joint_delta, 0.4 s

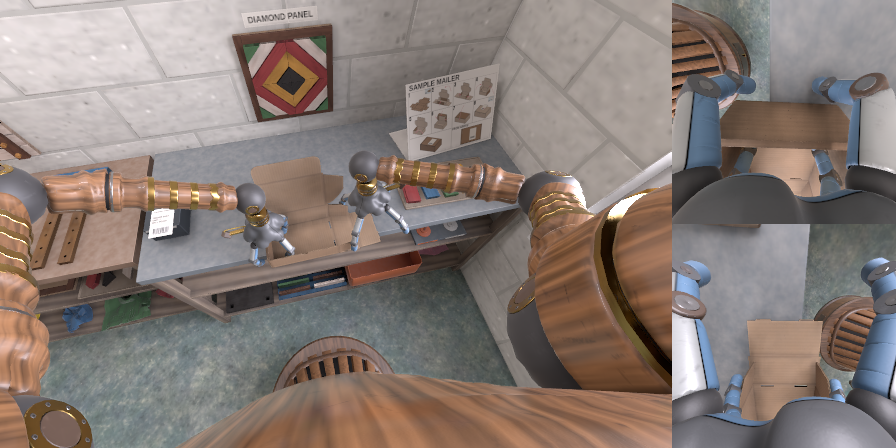R joints 56 62 -109 111 51 -94 -75, 561 -253 881, 1 -20 -98, -72 68 -14, 195, tips 0 -122 171, 125 0 170, 1 131 165, -123 -1 171. L joints 33 80 -126 107 67 -59 -48, 551 108 841, 1 -1 -100, 66 76 0, 107, tips 0 64 179, 64 0 179, 2 -63 178, -67 0 179. Torso joints 465. Base. Camera 99 -16 1693, 49 -11 -86, -22 -97 0

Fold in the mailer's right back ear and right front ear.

R496496508500508501501500t500511507i489500507m499501499r508501505 L481495493482503484504501t500501500i500500500m495499502r497498502 T499 B500500500
